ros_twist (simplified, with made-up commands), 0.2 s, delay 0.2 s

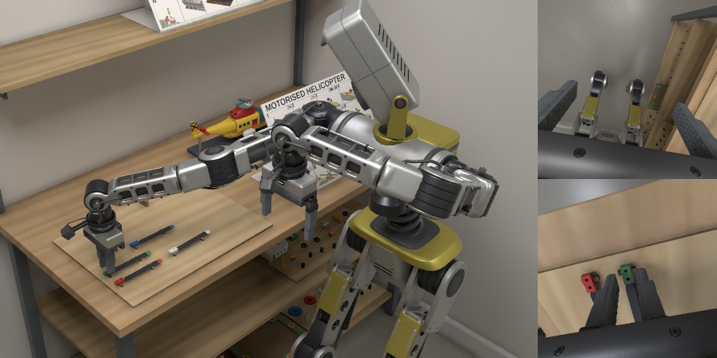R 574 -441 42, 0 0 -100, -2 -100 0, 22. L 403 2 322, 0 0 -100, 0 -100 0, 110. Base. Camera 1305 817 1200, -61 -59 -54, -70 71 2

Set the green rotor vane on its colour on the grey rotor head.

right_twist: {linear: {x: 0.000, y: 0.000, z: -0.012}, angular: {x: 0.00, y: 0.00, z: 0.00}}
right_gripper: {position: 0.022}
left_twist: {linear: {x: 0.000, y: 0.000, z: 0.000}, angular: {x: 0.00, y: 0.00, z: 0.00}}
left_gripper: {position: 0.110}
cmd_vel: {linear: {x: 0.000, y: 0.000}, angular: {z: 0.00}}
